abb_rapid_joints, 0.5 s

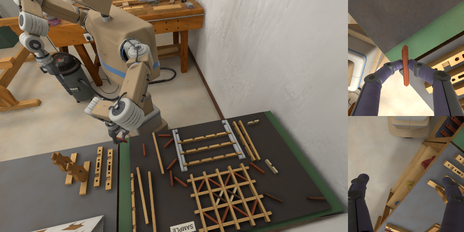R joints 131 -7 -110 89 -65 41 98, 346 -24 338, 0 0 -100, 0 100 0, 126, tips 0 -74 146, 0 74 147. L joints 84 49 -110 125 -71 -18 11, 274 298 89, 0 -1 -100, 88 47 -1, 3, tips 0 9 145, 0 -10 146. Torso joints 581. Base. Camera 325 855 881, -38 -48 -79, -75 67 -4
T_ROB_R: MoveAbsJ [131.3,-6.7,-110.2,89.3,-64.5,40.7,98.0], vmax, fine, tool0;
T_ROB_R: g_MoveTo 126.1;
T_ROB_R: Set_thumb [0.0,-74.4,146.1];
T_ROB_R: Set_index [0.0,73.6,146.7];
T_ROB_L: MoveAbsJ [83.7,49.4,-109.6,125.0,-71.3,-17.5,11.4], vmax, fine, tool0;
T_ROB_L: g_MoveTo 2.9;
T_ROB_L: Set_thumb [0.0,9.4,144.9];
T_ROB_L: Set_index [0.0,-10.2,146.1];
Set_torso [580.9];
Set_base [0.0,0.0,0.0];

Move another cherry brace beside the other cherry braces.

T_ROB_R: MoveAbsJ [131.3,-6.6,-110.2,89.5,-64.6,40.7,98.1], vmax, fine, tool0;
T_ROB_L: MoveAbsJ [83.0,74.8,-110.4,126.0,-67.9,-17.4,-13.9], vmax, fine, tool0;
T_ROB_L: g_MoveTo 0.0;
T_ROB_L: Set_thumb [0.0,-16.8,129.7];
T_ROB_L: Set_index [0.0,30.7,116.1];
